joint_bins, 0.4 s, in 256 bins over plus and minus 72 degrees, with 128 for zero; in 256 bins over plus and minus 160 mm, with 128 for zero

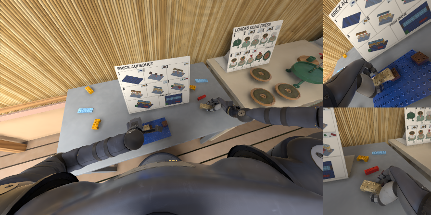R joints 72 80 -129 104 122 20 12, 437 -371 762, 24 56 -79, 92 -39 0, 22, tips 15 21 125, 15 73 125, 7 43 74, -10 40 66, -22 39 60. L joints 21 31 -75 132 -9 -104 85, 331 78 790, 0 -1 -100, -98 -18 0, 16, tips 15 -26 124, 15 -70 125, 7 -45 63, -10 -42 56, -22 -42 51. Torso joints 691. Base. Head -8 60. Camera 116 -10 1386, 50 -7 -87, -14 -99 0

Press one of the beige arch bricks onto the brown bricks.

128 128 128 128 128 128 128 2 128 133 128 128 122 128 128 128 128 128 128 128 128 128 128 128 128 128 128 128 127 128 64 128 133 128 128 123 128 128 128 132 128 128 130 128 128 128 128 128 128 128 128 128
